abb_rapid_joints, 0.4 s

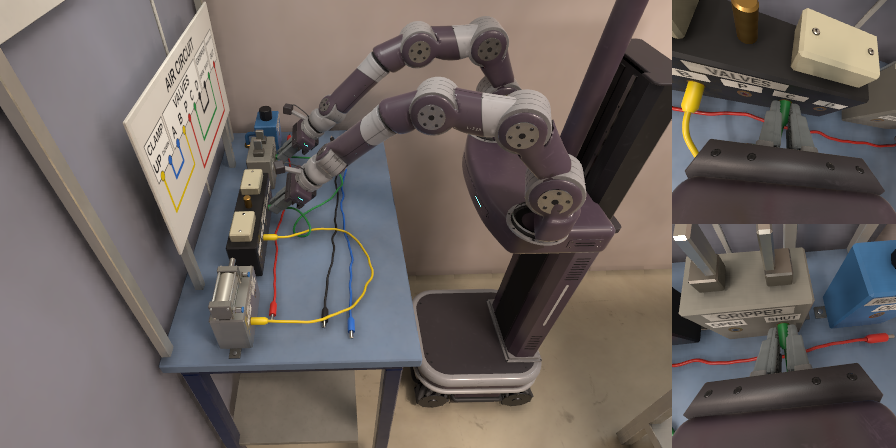R joints 2 26 53 57 65 -3 107, 664 -221 60, 70 -8 -71, 3 -99 14, 14. L joints -19 37 38 60 95 -8 104, 664 12 60, 69 -10 -71, -1 -99 13, 14. Torso joints 681. Base. Camera 497 835 787, 1 -72 -70, -100 1 -2
T_ROB_R: MoveAbsJ [1.9,26.2,53.4,56.6,64.5,-3.4,107.4], vmax, fine, tool0;
T_ROB_R: g_MoveTo 13.6;
T_ROB_L: MoveAbsJ [-19.0,36.7,38.3,60.3,94.7,-7.8,103.8], vmax, fine, tool0;
T_ROB_L: g_MoveTo 13.6;
Set_torso [680.6];
Set_base [0.0,0.0,0.0];

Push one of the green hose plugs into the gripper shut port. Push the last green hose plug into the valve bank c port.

T_ROB_R: MoveAbsJ [1.8,25.1,54.9,56.4,64.4,-3.4,107.7], vmax, fine, tool0;
T_ROB_R: g_MoveTo 27.6;
T_ROB_L: MoveAbsJ [-19.1,35.9,39.4,60.1,94.3,-7.9,104.3], vmax, fine, tool0;
T_ROB_L: g_MoveTo 27.6;
Set_base [-0.4,0.0,0.0];
